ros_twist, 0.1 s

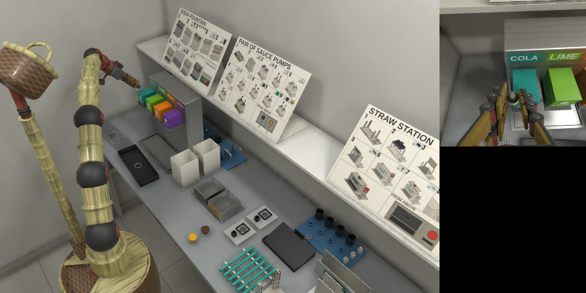R 553 651 375, 64 -2 -77, -2 -100 2, 20. Base. Camera -133 -950 1398, 46 60 -65, 79 -62 -2

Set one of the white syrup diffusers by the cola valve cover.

twist: {linear: {x: -0.003, y: -0.012, z: 0.009}, angular: {x: -0.02, y: 0.01, z: -0.02}}
gripper: {position: 0.016}
cmd_vel: {linear: {x: 0.000, y: 0.000}, angular: {z: 0.00}}
